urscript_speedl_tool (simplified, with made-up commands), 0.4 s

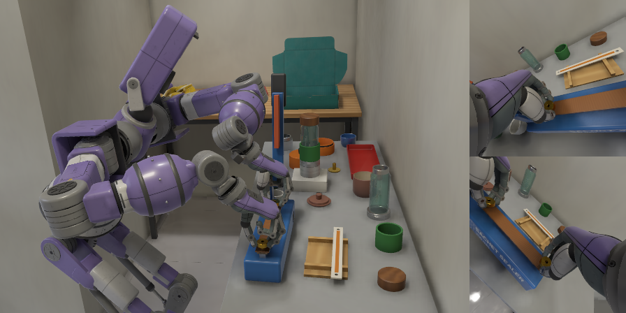R 26 582 953, 0 100 0, 100 0 8, 19, tips 15 29 124, 24 63 126, 6 63 125, -10 40 61. L 69 582 1148, 0 100 0, -99 -1 -15, 19, tips 14 -29 124, 24 -62 125, 7 -64 125, -10 -40 61. Base. Camera 682, -2 37 93, 100 6 0

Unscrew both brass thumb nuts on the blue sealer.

right: speedl(in_tool([0.000, 0.002, -0.001, 0.01, 0.01, -1.82]), a=5)
right: rq_move(244)
right: set_thumb([0.000, 0.000, 0.000])
right: set_index([0.000, 0.000, 0.000])
right: set_middle([0.000, 0.000, 0.000])
right: set_ring([0.000, 0.003, -0.006])
left: speedl(in_tool([0.000, -0.001, -0.001, 0.01, 0.01, -1.83]), a=5)
left: rq_move(244)
left: set_thumb([0.003, 0.000, -0.001])
left: set_index([0.000, 0.000, 0.000])
left: set_middle([0.000, 0.000, 0.000])
left: set_ring([0.000, -0.003, -0.008])
set_base([0.000, 0.000, 0.000])
